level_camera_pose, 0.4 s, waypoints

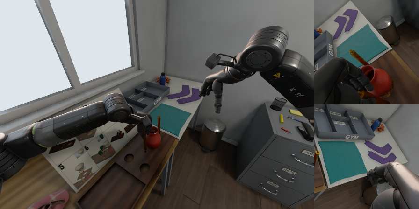R 201 235 378, 0 100 0, -14 0 99, 96, tips 15 -12 123, 21 106 124, 4 106 125, -13 107 122, -28 104 102. L -49 409 371, 4 100 -5, -53 -2 -85, 10, tips 14 -33 125, 21 -58 125, 4 -58 125, -12 -73 122, -28 -75 109. Base. Camera 1349, 1 56 83, 100 -1 0
R550559345500600500486500599096t500500500i500500500m500500500r500500500l500500500 L488602343504600495447498415010t500500500i500500500m500500500r500500500l500500500 B500500500

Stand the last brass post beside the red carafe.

L488605343504600495447498415000t499494498m501506498
